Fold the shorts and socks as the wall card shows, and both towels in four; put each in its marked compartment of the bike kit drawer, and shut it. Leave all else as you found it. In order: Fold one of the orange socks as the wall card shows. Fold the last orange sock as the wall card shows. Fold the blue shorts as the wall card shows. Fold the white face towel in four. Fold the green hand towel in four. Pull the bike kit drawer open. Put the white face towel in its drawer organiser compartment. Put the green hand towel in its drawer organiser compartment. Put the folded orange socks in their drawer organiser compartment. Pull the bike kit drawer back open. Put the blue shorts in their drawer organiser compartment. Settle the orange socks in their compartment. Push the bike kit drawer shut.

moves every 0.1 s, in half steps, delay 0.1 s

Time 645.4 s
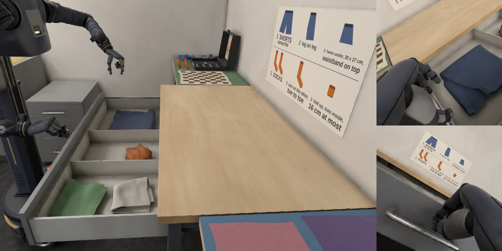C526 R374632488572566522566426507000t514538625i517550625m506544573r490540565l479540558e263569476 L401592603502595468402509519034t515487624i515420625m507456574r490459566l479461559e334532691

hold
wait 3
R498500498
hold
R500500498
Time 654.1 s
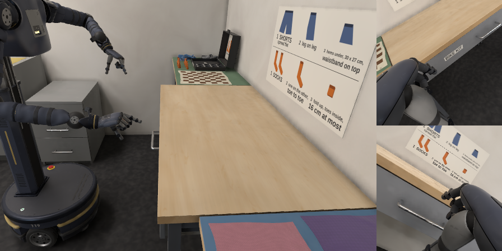C526 R441626495566572520572431508072t515488623i516606624m506544574r490540566l479540559e318590468 L401592603502595468402509519072t515513623i515394624m507456574r490459566l479461559e334532691

R466482496499500508500
R466482496499500508500
R466482496499500508500
R466480496498500510500
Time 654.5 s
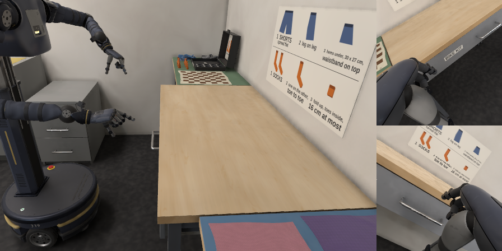C526 R433622494561577519577437508072t515488623i516606624m506544574r490540566l479540559e309587462 L401592603502595468402509520072t515513623i515394624m507456574r490459566l479461559e334532691

R466480496498500510500e477478469
R467478494499500508500e477478469
R467478494499500508500e477478473
R468476496499502508500e478476474
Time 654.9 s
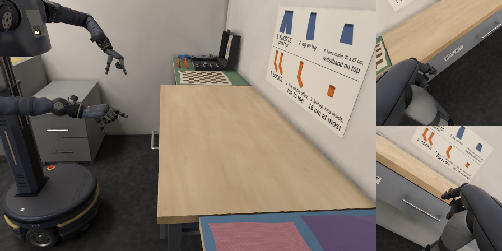C526 R426618493557581518581441509072t515488623i516606624m506544574r490540566l479540559e305583457 L401592603502595468402509520072t515513623i515394624m507456574r490459566l479461559e334532691

R468476496499502508500e480474474
R468476496499500508500e482476474
R472476495499500508500e484476477
R476478496499500508500
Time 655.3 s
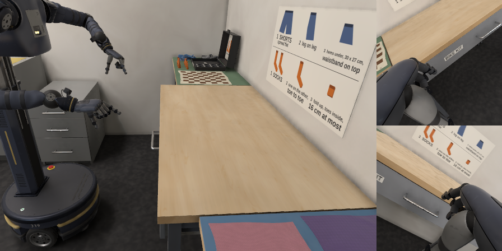C526 R419613492552584516584446509072t515488623i516606624m506544574r490540566l479540559e301578451 L401592603502595468402509519072t515513623i515394624m507456574r490459566l479461559e334532691

R480484496499500506500
R486490499
R494494499
R498498500
